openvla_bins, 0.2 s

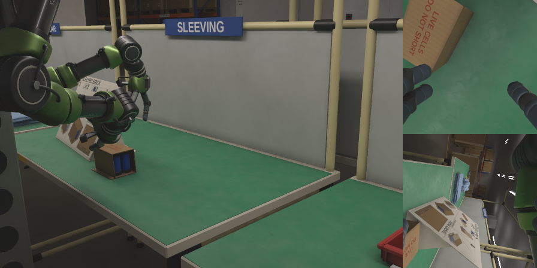R -349 -25 1263, -72 -8 69, -26 -89 -38, 126, tips 0 -76 145, 12 74 146, -12 74 146. L -220 -58 1462, -5 99 9, 41 -6 91, 80, tips 0 49 146, 12 -48 147, -12 -47 147. Base. Camera 485, -3 -97 -26

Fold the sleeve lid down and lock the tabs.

done
